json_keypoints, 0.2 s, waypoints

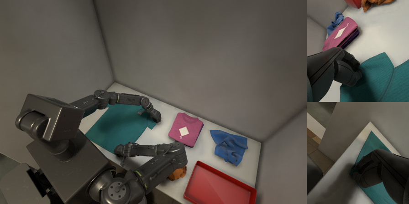R 235 66 12, 0 0 -100, -21 98 0, 0, tips 14 39 100, 18 52 104, 3 50 103, -10 50 102, -23 51 92. L 585 66 13, 1 0 -100, -24 97 0, 0, tips 14 -41 98, 17 -52 104, 4 -52 103, -10 -51 102, -23 -53 92. Base. Camera 91 -365 1069, 46 42 -78, 66 -75 -1
{"right": {"points": [234.9, 65.8, 132.3, 237.6, 56.6, 12.3, 233.4, 76.1, 12.3], "thumb": [14.1, 39.3, 99.6], "index": [17.8, 51.6, 104.1], "middle": [3.4, 50.1, 103.4], "ring": [-10.1, 49.5, 102.3], "little": [-22.9, 51.0, 91.9]}, "left": {"points": [584.3, 65.9, 132.5, 582.7, 75.4, 12.5, 587.6, 56.0, 12.6], "thumb": [14.1, -41.0, 98.5], "index": [17.3, -51.7, 104.0], "middle": [3.5, -52.2, 103.5], "ring": [-10.1, -51.3, 102.2], "little": [-23.2, -52.9, 91.6]}, "base": [0.0, 0.0, 0.000]}

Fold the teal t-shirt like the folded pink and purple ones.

{"right": {"points": [234.2, 70.0, 130.9, 236.8, 60.4, 10.9, 232.6, 80.0, 10.9], "thumb": [16.6, 56.8, 90.1], "index": [16.7, 35.1, 98.6], "middle": [3.4, 43.6, 101.4], "ring": [-10.1, 48.2, 102.3], "little": [-23.2, 49.7, 91.9]}, "left": {"points": [584.1, 70.5, 131.1, 582.2, 80.3, 11.1, 587.0, 60.8, 11.2], "thumb": [16.0, -55.0, 91.5], "index": [16.7, -36.2, 98.6], "middle": [3.5, -44.7, 101.6], "ring": [-10.1, -48.3, 102.2], "little": [-23.3, -49.9, 91.6]}, "base": [0.0, 0.1, 0.001]}
